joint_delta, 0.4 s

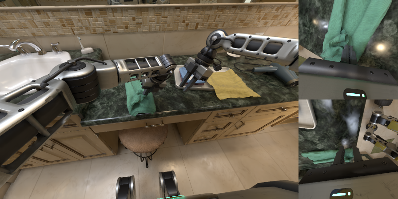R joints 94 52 -99 88 -65 76 108, 473 -213 110, -10 39 -92, -97 -24 0, 25. L joints 83 -12 -97 52 -113 97 76, 516 -29 45, 22 39 -90, 22 -91 -34, 1. Torso joints 318. Base. Head -6 48. Camera 118 -8 434, 67 -7 -74, -10 -99 0

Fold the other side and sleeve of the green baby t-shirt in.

L490485493493485481525499 B500500500
